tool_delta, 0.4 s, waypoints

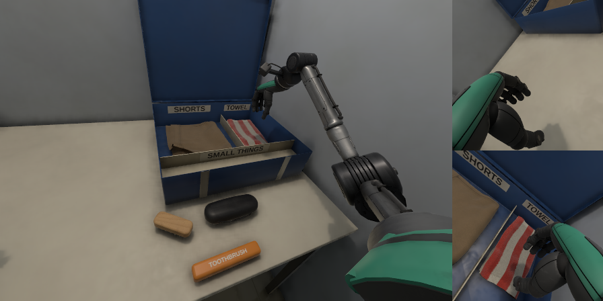R 164 257 601, 0 100 -1, -37 1 93, 47, tips 15 16 125, 21 78 125, 4 78 126, -12 78 122, -28 81 109. L -382 302 124, 1 99 12, -10 12 -99, 62, tips 15 -8 124, 21 -85 126, 4 -86 125, -13 -86 122, -28 -88 109. Base. Head -30 24. Camera 432, 8 60 79, 99 -13 0

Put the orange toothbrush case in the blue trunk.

R500494495499500500500t500500500m500500500r500500500l500500500 L502505496501500500501t500501500i500500500m500500500r500501500l500500500 B406515485 E500500
